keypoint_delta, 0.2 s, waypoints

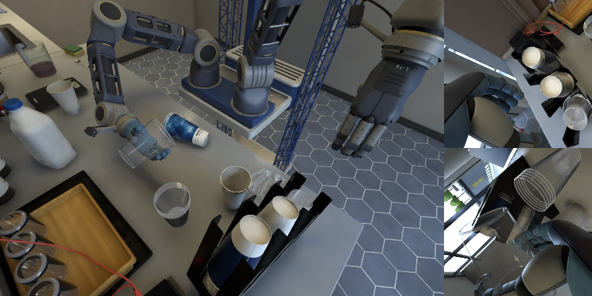R -161 392 352, 55 -66 -52, 53 75 -39, 67, tips 13 -2 105, 17 76 106, 3 78 105, -11 80 103. L 210 242 250, 7 99 12, 56 -14 81, 50, tips 12 -8 104, 18 -71 105, 3 -71 105, -11 -71 102. Camera 637, 2 75 66, 100 -3 0

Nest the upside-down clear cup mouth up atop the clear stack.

R515504499481511472480484495t500509501i500496500m500497500r500498499 L498500501501501494506500502t500500500i500500500m501500500r500500500
